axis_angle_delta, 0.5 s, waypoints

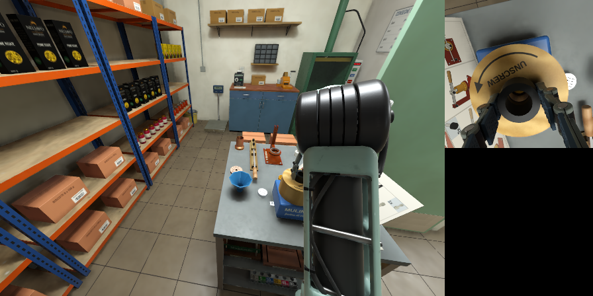R 542 -79 1019, -1 0 -100, -13 99 0, 52. Base. Head 12 33. Camera 7 154 1467, 82 18 -55, 22 -98 0

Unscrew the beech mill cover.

position: 0.0 0.1 0.1; rotation: 0.01 0.01 1.00 61.5; gripper: 4.3
base: 0.0 0.0 0.0
